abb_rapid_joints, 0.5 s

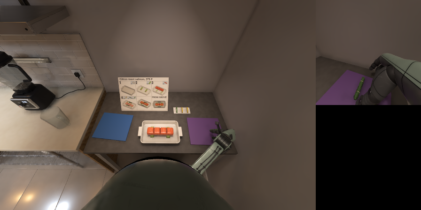R joints 51 10 93 2 -53 48, 519 -461 932, 59 4 -81, 6 -100 0, 71, tips 20 -5 149, 20 117 150, 8 52 89, -14 48 80. Torso joints 748. Base. Head 0 50. Camera 107 0 1724, 64 0 -77, 0 -100 0
MoveAbsJ [51.0,9.7,93.0,2.4,-53.1,47.7], vmax, fine, tool0;
g_MoveTo 70.8;
Set_thumb [19.6,-5.1,148.7];
Set_index [19.7,117.4,149.7];
Set_middle [8.0,52.2,89.3];
Set_ring [-13.5,48.3,80.0];
Set_torso [747.9];
Set_base [0.0,0.0,0.0];
Set_head [0.1,50.1];

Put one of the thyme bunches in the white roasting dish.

MoveAbsJ [49.7,10.2,89.8,0.9,-50.3,49.3], vmax, fine, tool0;
g_MoveTo 64.0;
Set_thumb [19.6,0.9,149.7];
Set_index [19.7,110.4,150.7];
Set_middle [8.1,52.2,88.3];
Set_ring [-13.5,48.3,78.0];
Set_head [0.2,50.1];
